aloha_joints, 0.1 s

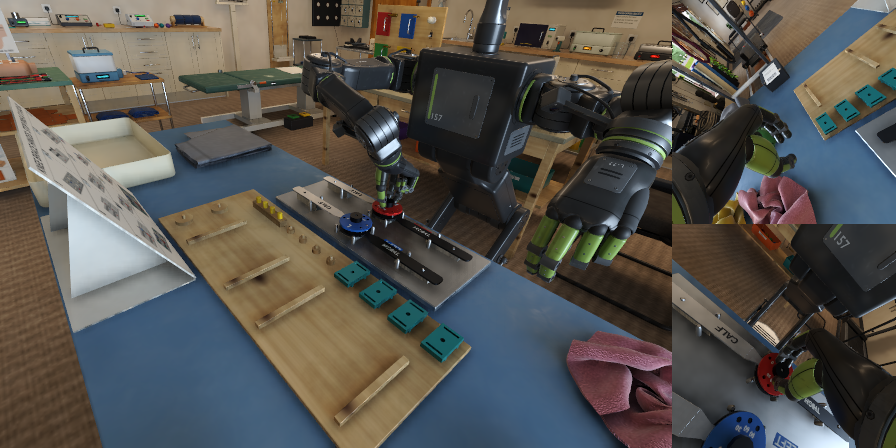R joints 93 4 -99 80 -51 97 67, 350 26 61, 0 0 -100, -99 -14 0, 19, tips 16 30 124, 24 63 125, 7 64 125, -10 43 56, -22 41 51. L joints 85 78 -66 107 76 -77 29, 481 392 182, 0 1 -100, -100 0 0, 25, tips 15 -27 124, 24 -67 125, 6 -67 125, -10 -40 66, -21 -39 60. Torso joints 324. Base. Camera 906 457 440, -57 -62 -55, -76 65 4
[1.483, 1.358, -1.145, 1.874, 1.333, -1.337, 0.508, 0.26, 0.015, -0.027, 0.124, 0.024, -0.067, 0.125, 0.006, -0.067, 0.125, -0.010, -0.040, 0.066, -0.021, -0.039, 0.060, 1.628, 0.067, -1.728, 1.394, -0.893, 1.693, 1.167, 0.19, 0.016, 0.030, 0.124, 0.024, 0.063, 0.125, 0.007, 0.064, 0.125, -0.010, 0.043, 0.056, -0.022, 0.041, 0.051, 0.324, 0.000, 0.000, 0.000]

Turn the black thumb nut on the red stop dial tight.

[1.483, 1.358, -1.145, 1.875, 1.333, -1.338, 0.509, 0.26, 0.015, -0.027, 0.124, 0.024, -0.067, 0.125, 0.006, -0.067, 0.125, -0.010, -0.040, 0.066, -0.021, -0.039, 0.059, 1.608, 0.200, -1.699, 1.500, -0.873, 1.480, 1.499, 0.04, 0.018, 0.054, 0.116, 0.021, 0.049, 0.120, 0.006, 0.051, 0.120, -0.011, 0.043, 0.056, -0.021, 0.041, 0.051, 0.324, 0.000, 0.000, 0.000]
